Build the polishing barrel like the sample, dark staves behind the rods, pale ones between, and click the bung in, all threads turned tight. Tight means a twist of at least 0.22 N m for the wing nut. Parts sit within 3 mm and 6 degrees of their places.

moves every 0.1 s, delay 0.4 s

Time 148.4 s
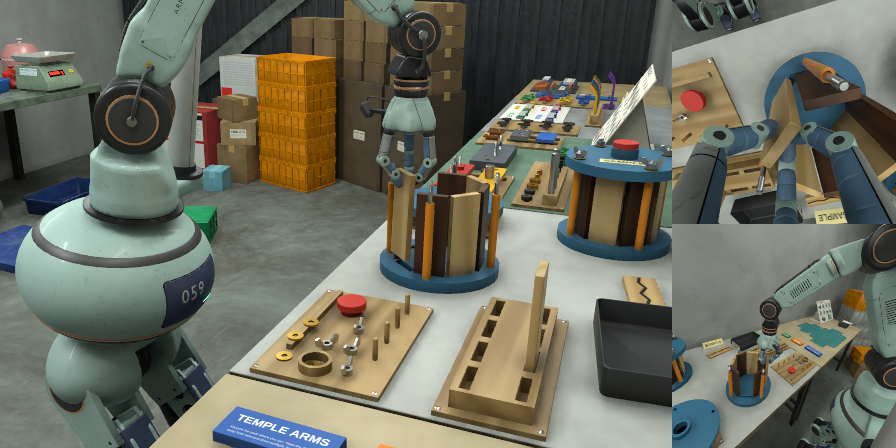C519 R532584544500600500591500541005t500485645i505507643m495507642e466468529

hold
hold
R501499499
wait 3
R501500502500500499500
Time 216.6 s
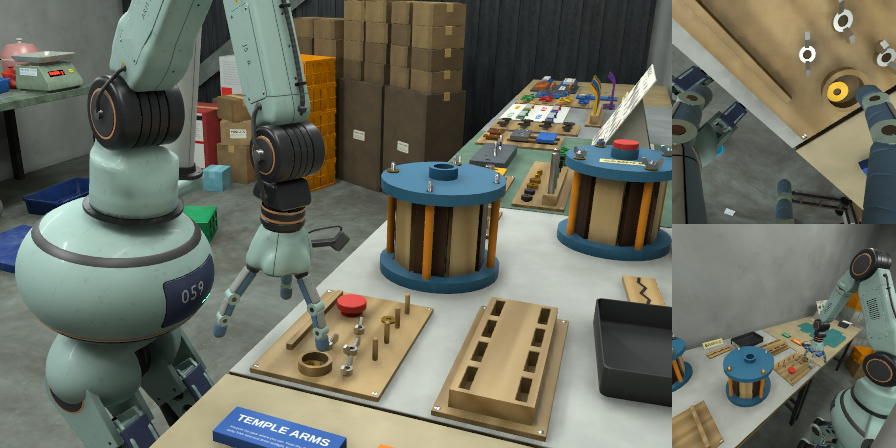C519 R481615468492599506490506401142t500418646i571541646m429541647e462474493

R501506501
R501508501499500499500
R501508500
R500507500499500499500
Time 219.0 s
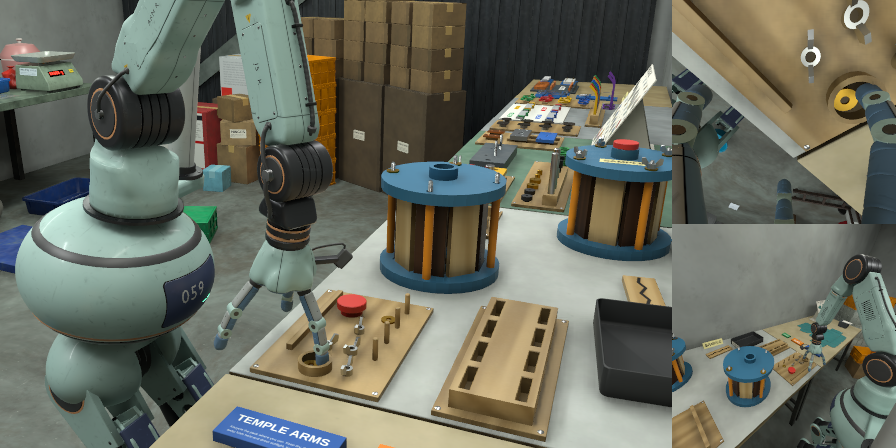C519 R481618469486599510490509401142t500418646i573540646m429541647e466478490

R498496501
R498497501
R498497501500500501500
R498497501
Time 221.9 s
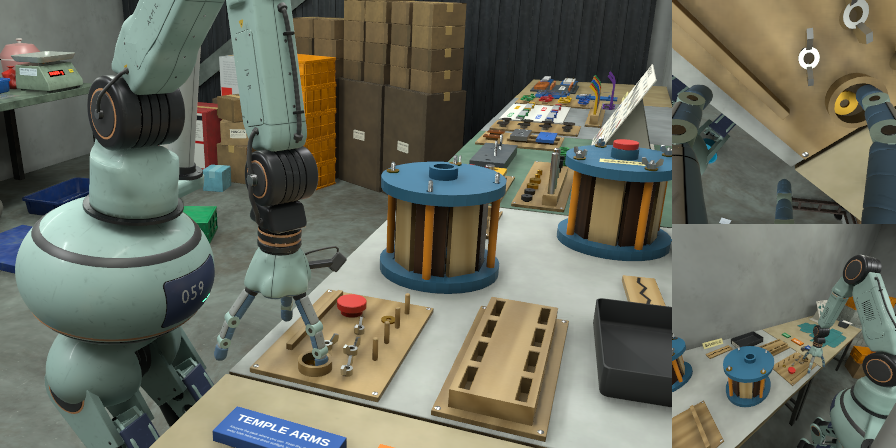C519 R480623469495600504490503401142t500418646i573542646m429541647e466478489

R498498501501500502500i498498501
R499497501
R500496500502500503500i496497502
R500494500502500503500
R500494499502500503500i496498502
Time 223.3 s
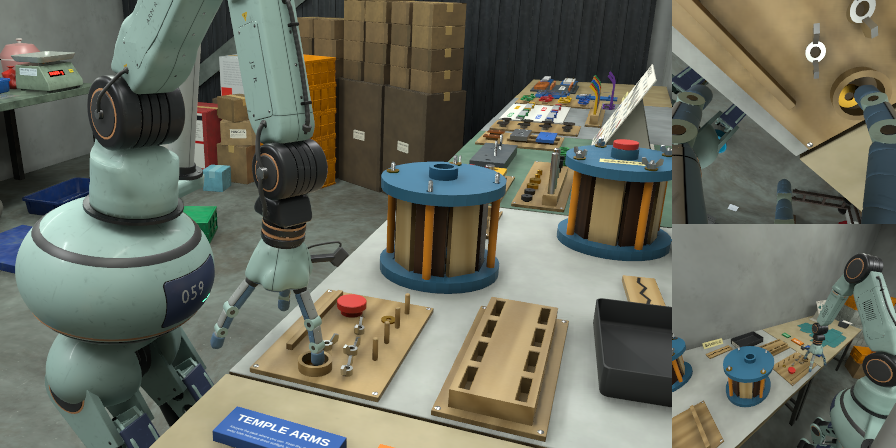C519 R480619470489599508490506401142t500418646i571541647m429541647e465477491

R501496499506500508500
R500501500503500504500
R500503500
hold
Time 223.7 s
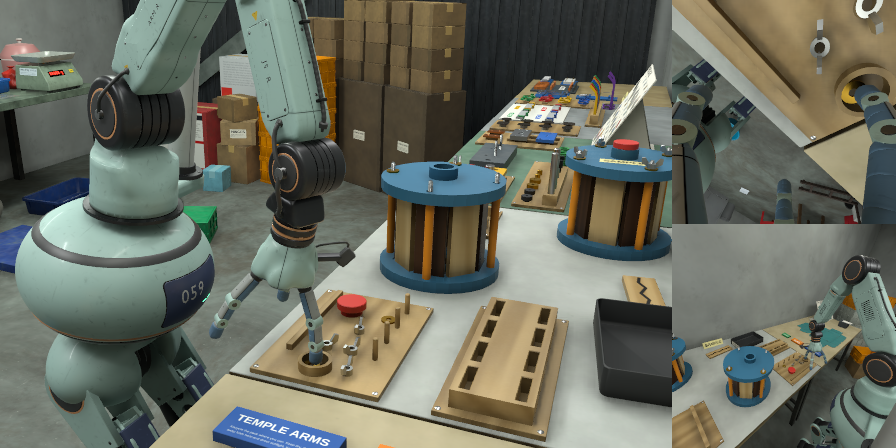C519 R479616470477596516489514402142t500418646i571541647m429541647e467479489

R500502500
hold
R501502500
R503502499
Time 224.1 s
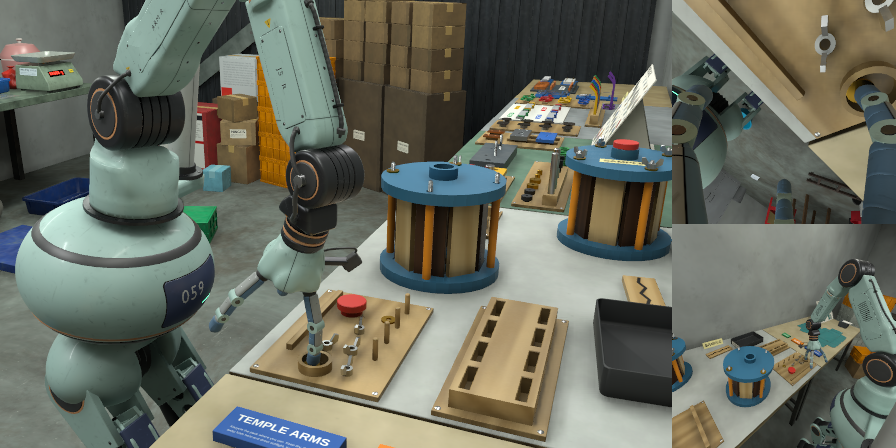C519 R479615469470593521487518403142t500418646i570541647m429541647e469481487

R504502498i502501499
R505502497
R505501497i502501499
R504501497
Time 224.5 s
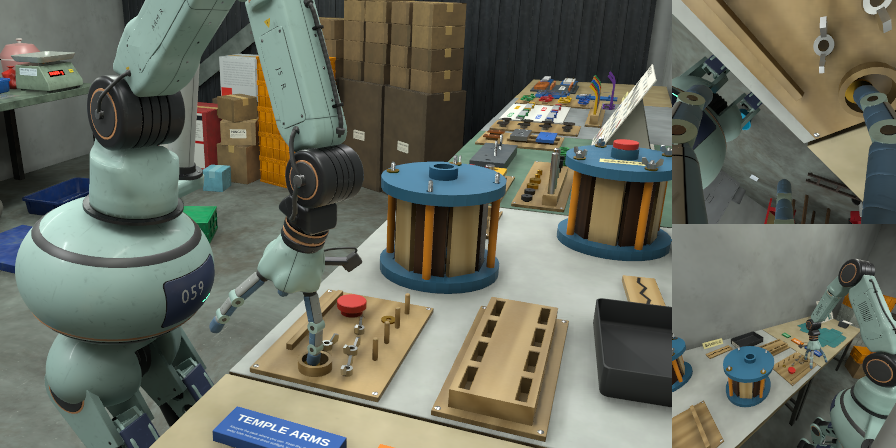C519 R480615469470593521487518402142t500418646i569540647m429541647e469481488

R504501498
R503501498
R502500499i501500500
R501499500
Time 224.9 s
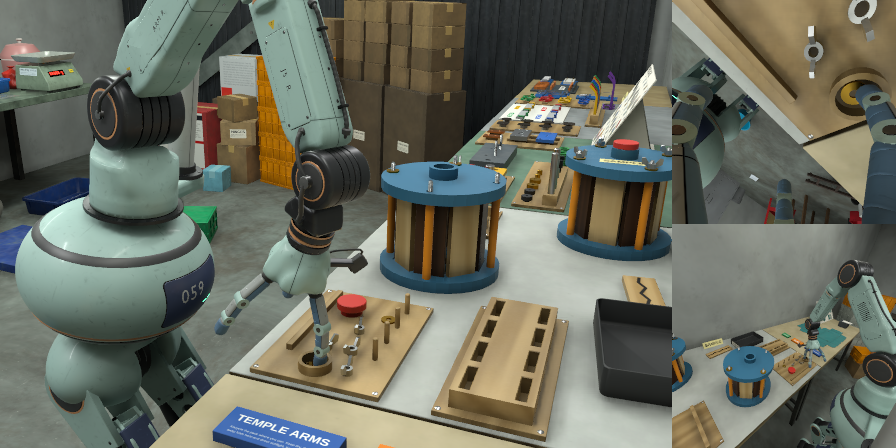C519 R482615468470593521487518403142t500418646i571541646m429541647e470483487

R499498501499500498500
R496498503497500495500
R492500505494500492500i502501499
R489503507493500490500
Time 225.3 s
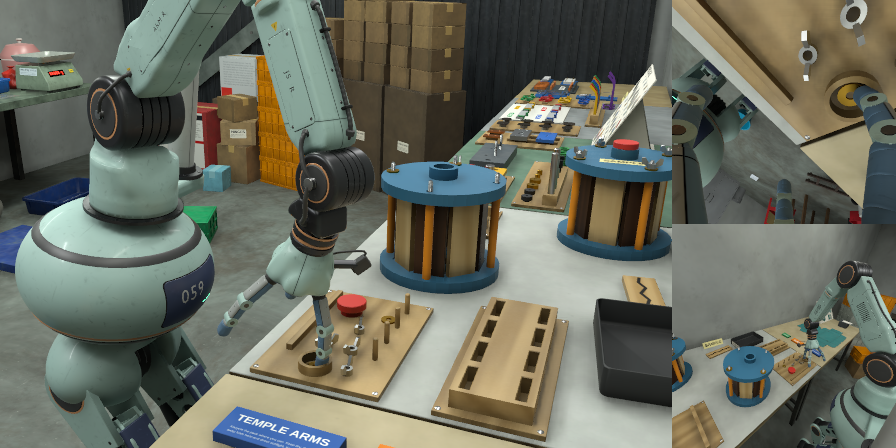C519 R483615467470593521487518403142t500418646i570540647m429541647e470483487

R488505507493500489500i499500500
R490506507493500490500i499500500
R493505505495500494500
R495503503498500497500
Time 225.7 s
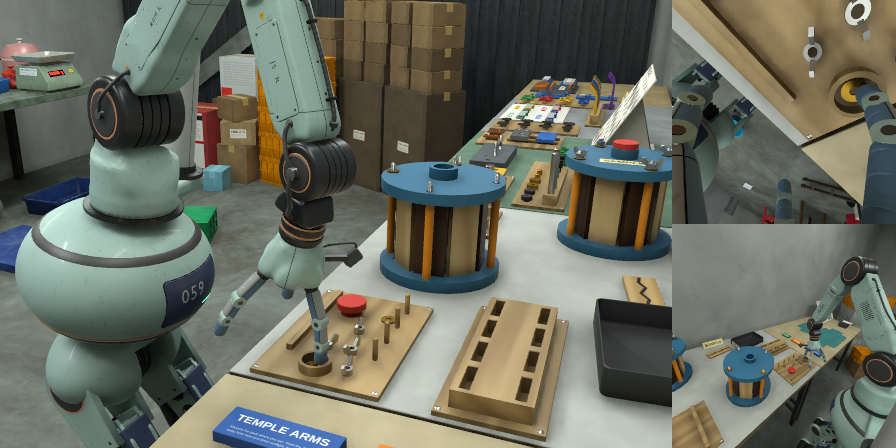C519 R481615469478596516489513402142t500418646i572541646m429541647e467479489

hold
hold
hold
R503497499504500506500
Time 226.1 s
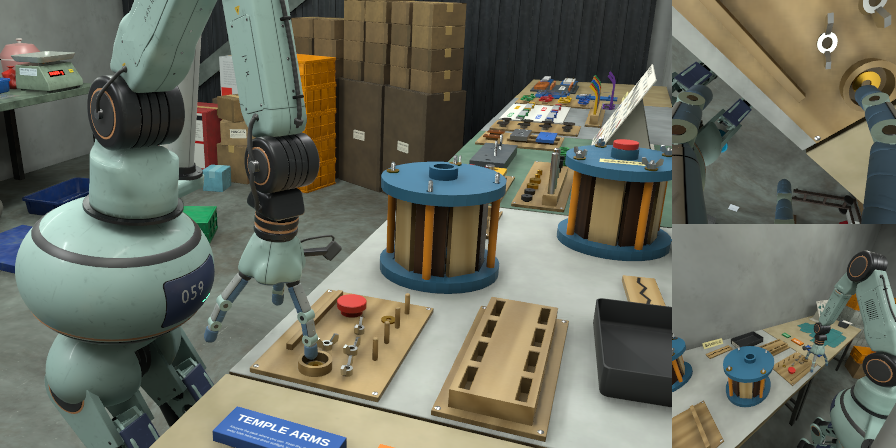C519 R477618471490599507490506401142t500418646i571541646m429541647e463475492

R504495498508500512500
R505495496509500513500
R504497496508500511500
R502500498
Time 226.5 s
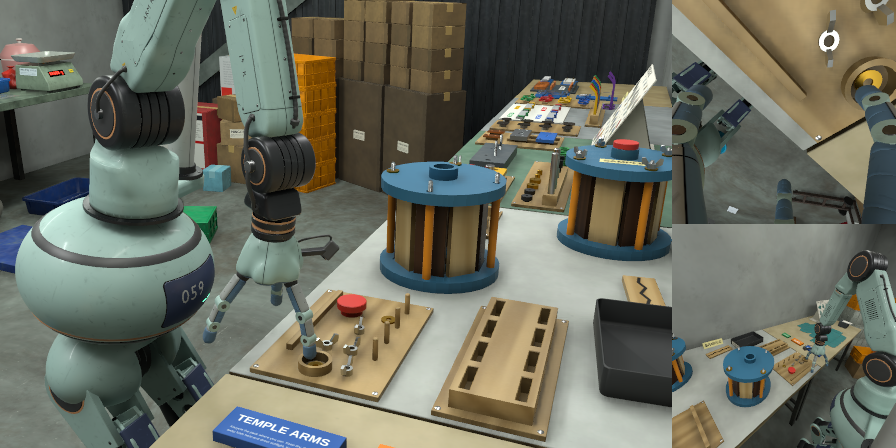C519 R477617471487599509489508401142t500418646i571541646m429541647e463476492

R501502500501500502500
hold
hold
R501502499
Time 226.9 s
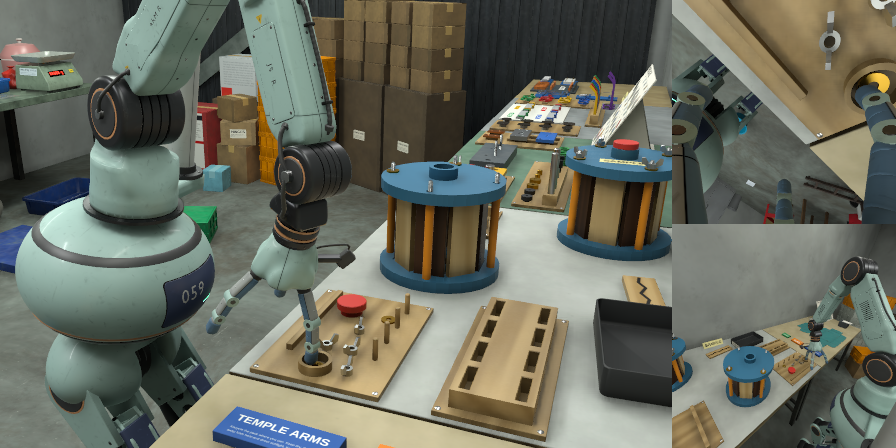C519 R478616470473594520488517402142t500418646i571541646m429541647e467480489

R502501498i501499500
R504501498
R505501497
R505501497
R505502497i501500500
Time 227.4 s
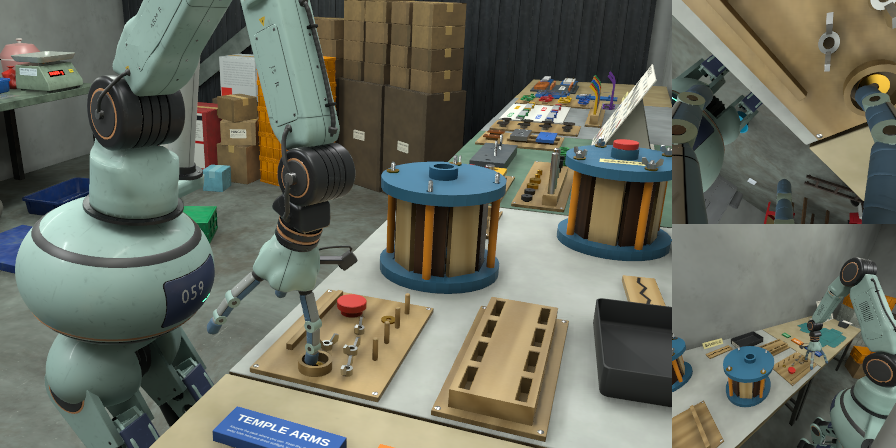C519 R479616470473594519488517402142t500418646i570541647m429541647e468480488

R505502497
R504501498
Ri504502499
R501500499
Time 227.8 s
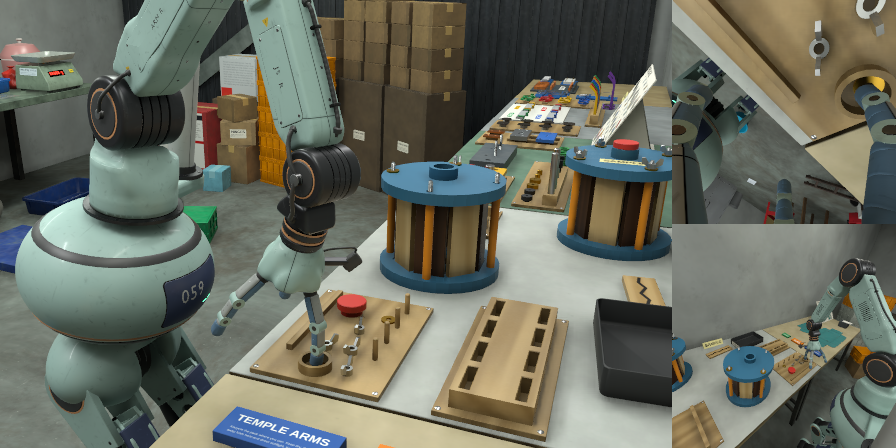C519 R480616469473594519488517402142t500418646i571541647m429541647e469481488

R499499501499500498500i506503497
R496499503497500495500i503501498
R493500505495499493500i500500499
R491502506494500492500i499500500
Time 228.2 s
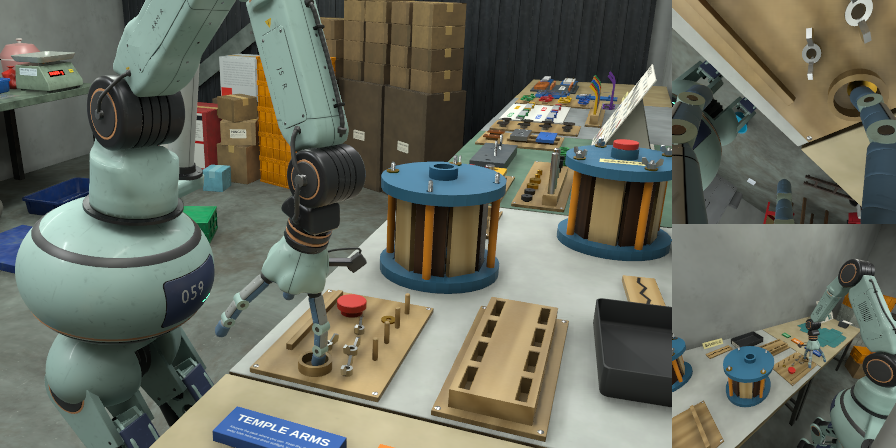C519 R482616468473594519488517402142t500418646i567539648m429541647e469482488

R491505506494500491500
R492506505495500492500
R494504504496500495500
R496502503498500498500
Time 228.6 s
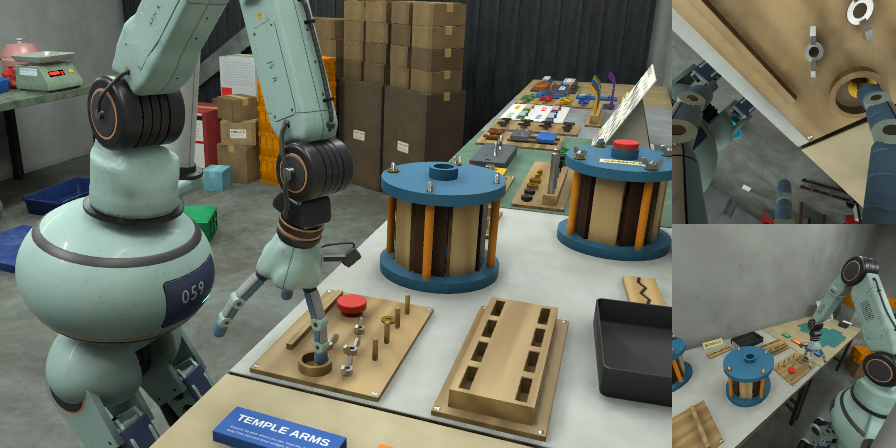C519 R480616469480597514489512401142t500418646i572541646m429541647e465477491

R498501501499500499500
hold
hold
hold
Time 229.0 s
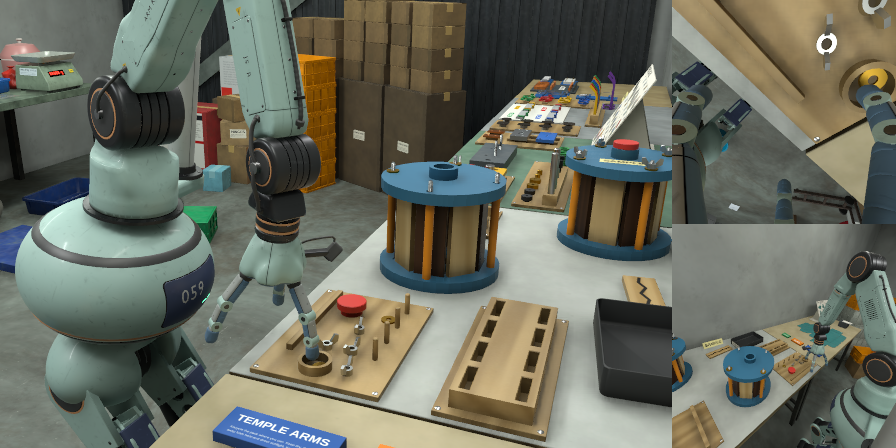C519 R477618471489599508490507401142t500418646i571541646m429541647e463475492

R499500496500495500500
R496500492500489499500
R494500489500484499500
R493500487500480500500
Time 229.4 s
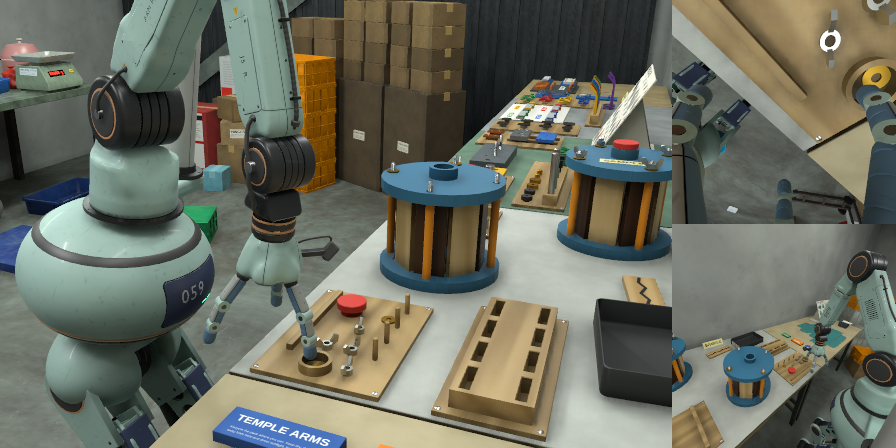C519 R477618471490599507490506401142t500418646i571541646m429541647e463475492

R494500488500482500500
R496500491500487500500
R498501495500493500500
R499503499500497499500
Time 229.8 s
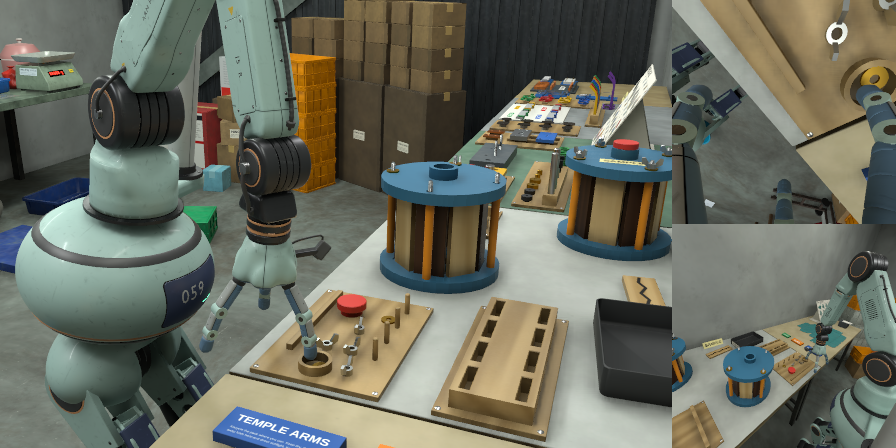C519 R474618467489599505512506401142t500418646i571541646m429541647e462475490

R498505500499500498500
R497506501499500498500
R497506501499500497500
R498506501
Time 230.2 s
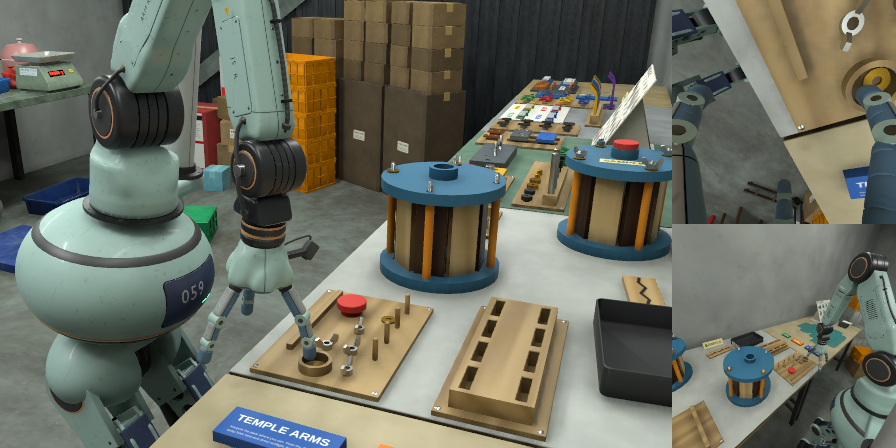C519 R473618464490599503525506403142t500418646i571541646m429541647e461476489

R498506501500500498500
R499505500500500498500i499499501
R500504500499500498500i498499501
R501503500499500497500i497498502
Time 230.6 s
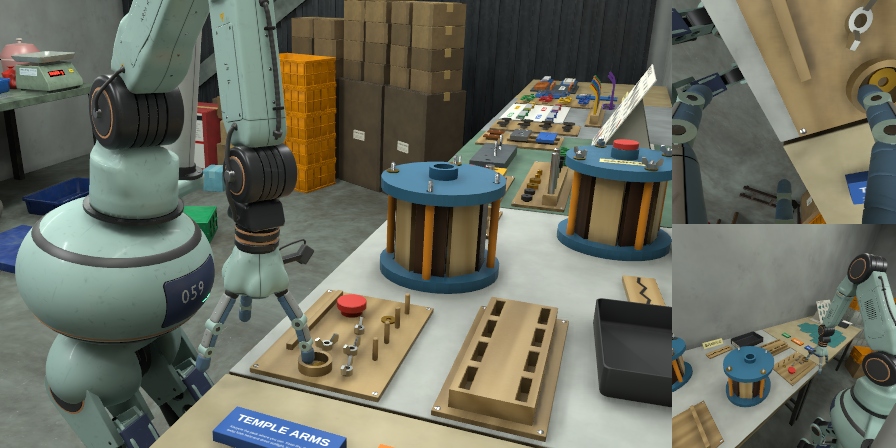C519 R472621464493600502525504403142t500418646i572542646m429541647e462476488

R502502500499500497500
R503502499499500497500
R504501499
R504501499500500499500
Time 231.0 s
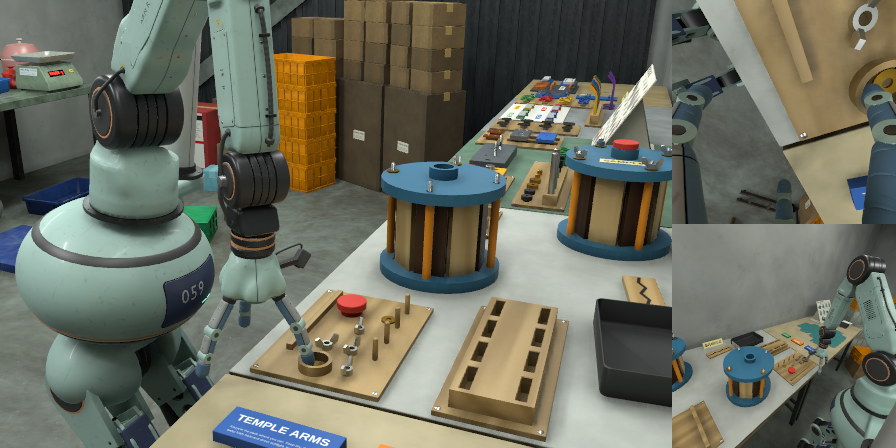C519 R472623465496600501525502403142t500418646i572542646m429541647e462477487

R503501499
Ri503502498
Ri505503498
Ri506504497
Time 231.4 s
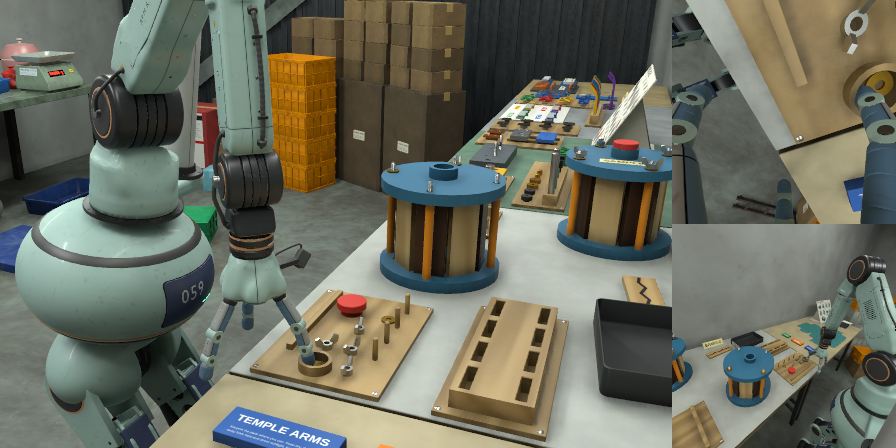C519 R474623464500600500526500403142t500418646i567539649m429541647e462477486

R501501500500500500500i507504497
R502501499500500499500i508505496
R503501499500500498500i509505496
R503501499499500498500i510506495
R502500499499500498500i512507494
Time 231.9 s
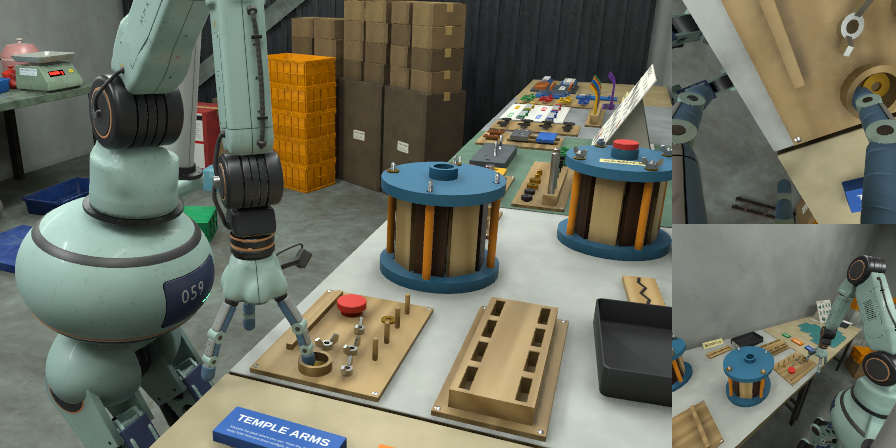C519 R474623464501600500526500403142t500418646i566538649m429541647e462478486

R502498499i514508494
R502497499i515508493
R503497499i516509493
R503497499i517509492
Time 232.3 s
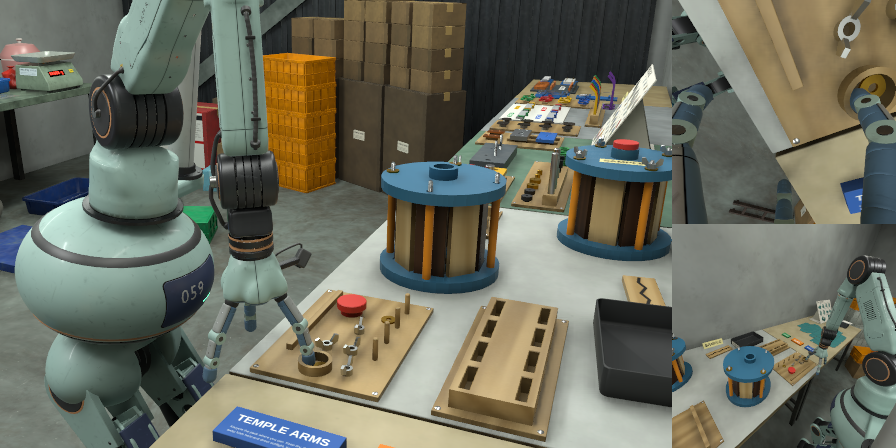C519 R474623464503600499526499403142t500418646i564538649m429541647e462478486

Ri519509491
Ri520510490
Ri521510489
R503500498i522511489
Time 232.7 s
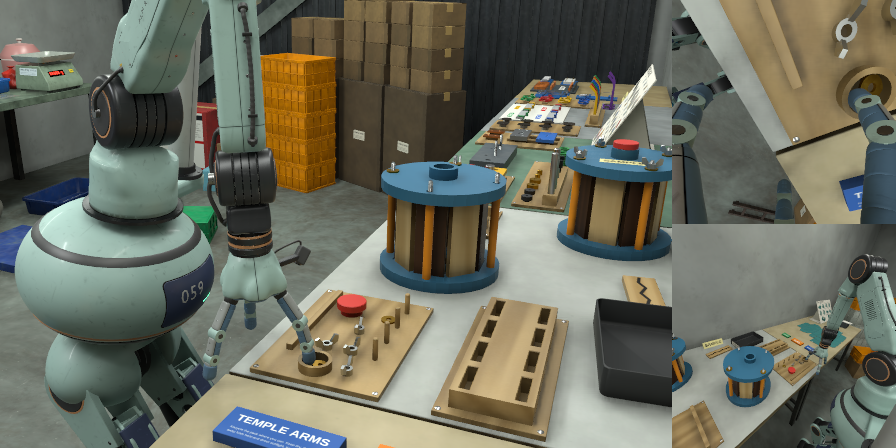C519 R474622464503600499526499403142t500418646i564538649m429541647e461477487

Ri522511488
Ri523512487
R504500498i524512486
R503499498500500501500i525512485
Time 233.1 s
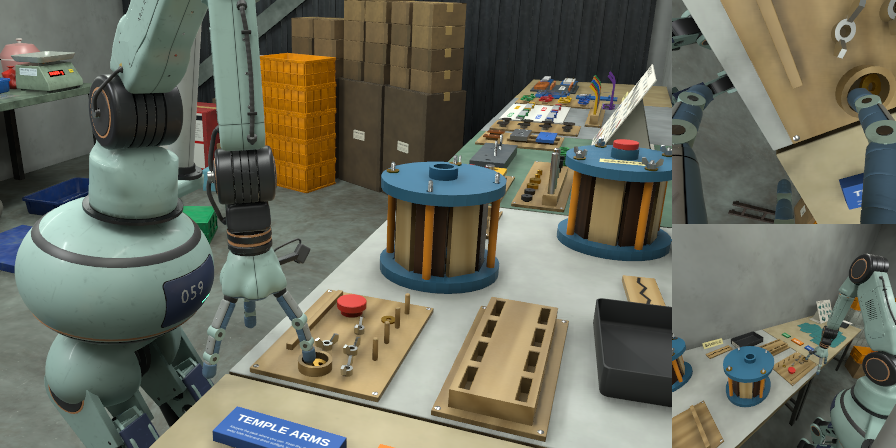C519 R474622464504600499525499403142t500418646i566538649m429541647e460476487

R503498498i525513485
R504497498500500502500i524513485
R504499498i521512486
R502499500501500502500i493497504
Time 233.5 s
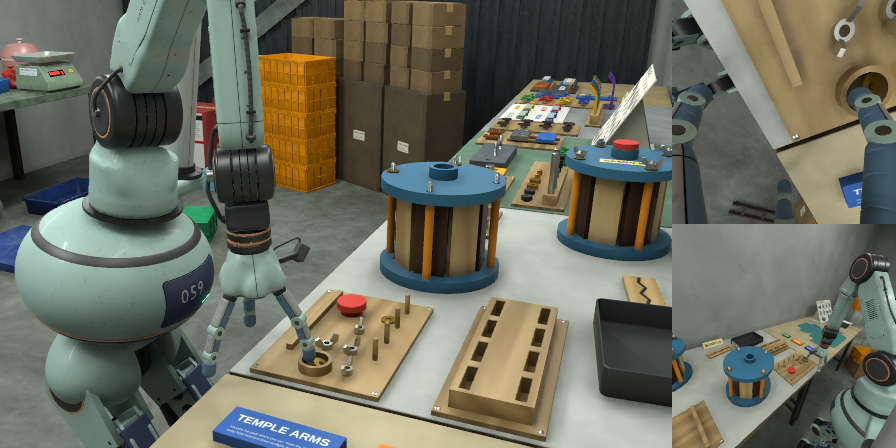C519 R474621464504600499525499403142t500418646i568539648m429541647e460476488

R500497500501500502500i483491510
R500497500i483491511
R501497499500500501500i490495506
R502498500
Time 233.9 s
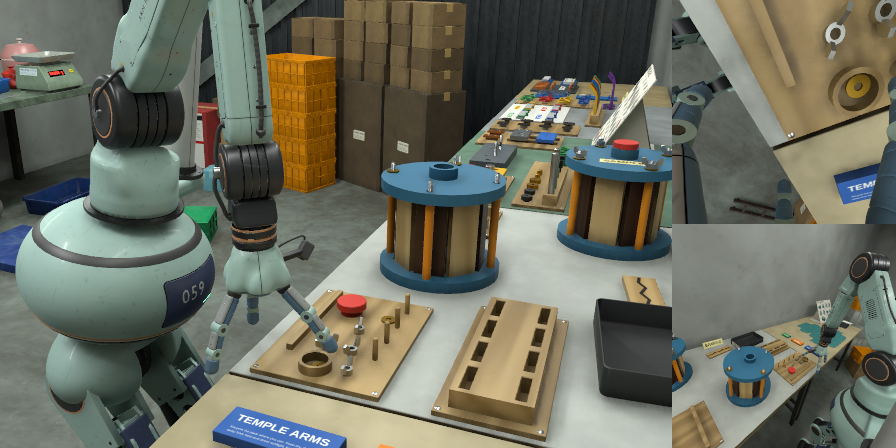C519 R476620464502600500525499403142t500418646i589550636m429541647e460475488

hold
hold
hold
R499499500501500502500
